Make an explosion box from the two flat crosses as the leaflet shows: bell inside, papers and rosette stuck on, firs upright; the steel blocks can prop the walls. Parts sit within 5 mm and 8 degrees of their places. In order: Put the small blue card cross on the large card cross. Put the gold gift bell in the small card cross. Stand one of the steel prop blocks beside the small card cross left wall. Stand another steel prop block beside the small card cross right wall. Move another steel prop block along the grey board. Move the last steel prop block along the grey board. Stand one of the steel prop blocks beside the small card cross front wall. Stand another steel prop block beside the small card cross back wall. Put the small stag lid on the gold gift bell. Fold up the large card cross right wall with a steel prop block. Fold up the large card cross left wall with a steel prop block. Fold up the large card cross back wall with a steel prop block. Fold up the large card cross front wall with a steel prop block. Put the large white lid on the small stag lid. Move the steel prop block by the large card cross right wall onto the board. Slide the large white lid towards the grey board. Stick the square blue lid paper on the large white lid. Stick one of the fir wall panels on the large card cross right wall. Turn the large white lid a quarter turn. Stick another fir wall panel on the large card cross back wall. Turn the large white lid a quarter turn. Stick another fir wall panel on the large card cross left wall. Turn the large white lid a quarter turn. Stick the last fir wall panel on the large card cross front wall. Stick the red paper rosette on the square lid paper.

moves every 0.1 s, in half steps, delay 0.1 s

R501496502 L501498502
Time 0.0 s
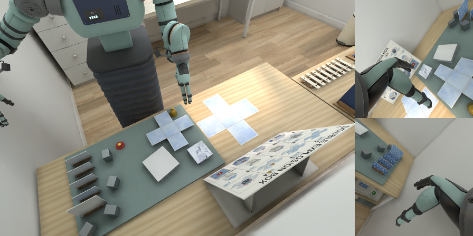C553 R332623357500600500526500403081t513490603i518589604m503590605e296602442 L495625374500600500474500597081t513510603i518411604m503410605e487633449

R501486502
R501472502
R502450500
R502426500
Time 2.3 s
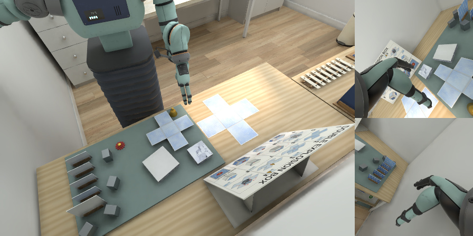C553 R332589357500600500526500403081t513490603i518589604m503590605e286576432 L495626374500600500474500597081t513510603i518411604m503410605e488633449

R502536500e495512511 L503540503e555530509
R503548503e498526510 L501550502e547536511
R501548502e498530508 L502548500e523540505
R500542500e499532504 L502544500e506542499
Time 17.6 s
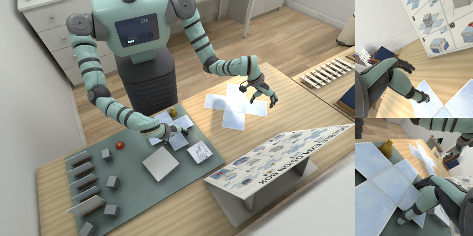C553 R485679356501600500588499548081t513490603i518589604m503590605e407634385 L581659384501600499406502534070t513502605i518419606m504419605e533654451

hold
Rt500502501i500498501m500497500
Rt500508501i500492501m500492500
Rt500511501i500489501m500488500
Rt500507500i500489500m500489500
Rt500505500i500496500m500495500
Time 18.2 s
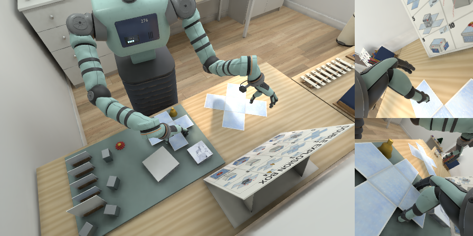C553 R485678356501600500588500548073t513496605i518581606m503583605e407634385 L581659384502600499406502534070t513502605i518419606m504419605e533654451

Rt500501500i500501500m500501500
Rt500506501i500499500m500501500
Rt500507501i500496501m500499500
Rt500507501i500494501m500497500
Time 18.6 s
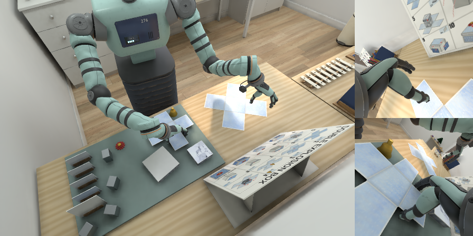C553 R485678356501600500588500548066t513500604i518579605m503579605e407634385 L581659384502600499406502534070t513502605i518419606m504419605e533654451

hold
Ri500494500
Rt501506500
hold
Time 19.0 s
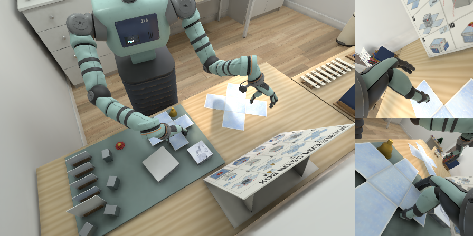C553 R485678356501600500588500548063t513501605i518578606m503577605e407634385 L581659384502600499406502534070t513502605i518419606m504419605e533654451

hold
hold
R498486501
R498472501
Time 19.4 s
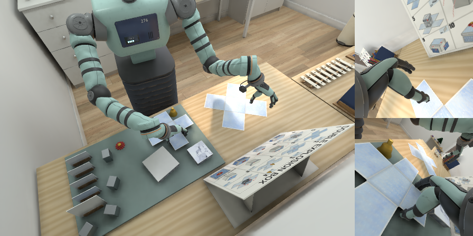C553 R485678356501600500588500548063t513502604i518577605m503576605e407634385 L581659384502600499406502534070t513502605i518419606m504419605e533654451

R498458501
R498444501
R498428501
R499414504
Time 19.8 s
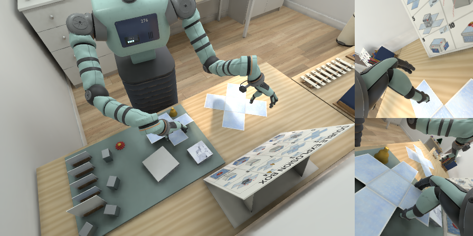C553 R485670356501600499588500548062t513502604i518578605m503576605e405632383 L581659384502600499406502534070t513502605i518419606m504419605e533654451

R507402506500502500500
R516402510502508500500
R525430514502528500500
R533460518500548500500
